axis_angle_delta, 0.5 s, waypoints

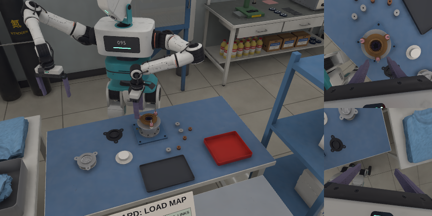R 394 -320 227, 0 0 -100, 0 -100 0, 128. L 394 130 140, 0 -1 -100, 100 -8 0, 67. Base. Camera 1463 395 1068, -77 -10 -63, -13 99 0

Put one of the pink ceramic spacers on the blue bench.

right position: 0.0 -0.1 -0.1
left position: -0.1 0.1 -2.7; rotation: 0.92 0.40 -0.05 0.4
base: 0.0 0.0 0.0
